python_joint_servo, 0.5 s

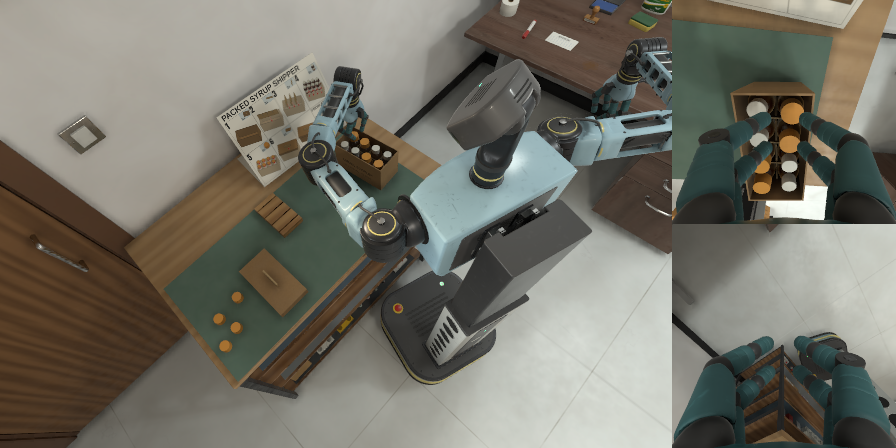R joints 77 125 -88 97 -84 80 -10, 190 -649 168, 0 0 -100, -95 32 0, 20, tips 19 -18 131, 19 18 131, -19 18 131, -19 -18 131. L joints 84 11 -84 59 -98 91 -20, 572 53 161, 0 0 -100, 38 -92 0, 28, tips 18 23 132, 19 -21 131, -19 -21 131, -19 23 131. Torso joints 779. Base. Camera -236 411 1148, 46 -12 -88, -46 -88 -12
right.servo_j([1.344, 2.188, -1.539, 1.693, -1.460, 1.404, -0.181])
right.gripper.move(0.020)
right.move_thumb(0.019, -0.018, 0.131)
right.move_index(0.019, 0.018, 0.131)
right.move_middle(-0.019, 0.018, 0.131)
right.move_ring(-0.019, -0.018, 0.131)
left.servo_j([1.462, 0.199, -1.460, 1.036, -1.710, 1.584, -0.347])
left.gripper.move(0.028)
left.move_thumb(0.018, 0.023, 0.132)
left.move_index(0.019, -0.021, 0.131)
left.move_middle(-0.019, -0.021, 0.131)
left.move_ring(-0.019, 0.023, 0.131)
torso.move(0.779)
base.move(0.000, 0.000, 0.000)

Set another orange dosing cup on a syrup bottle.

right.servo_j([1.344, 2.187, -1.539, 1.691, -1.461, 1.403, -0.182])
left.servo_j([1.467, 0.685, -1.407, 1.628, -1.649, 1.672, -0.228])
left.gripper.move(0.026)
left.move_thumb(0.018, 0.020, 0.132)
left.move_ring(-0.019, 0.021, 0.131)
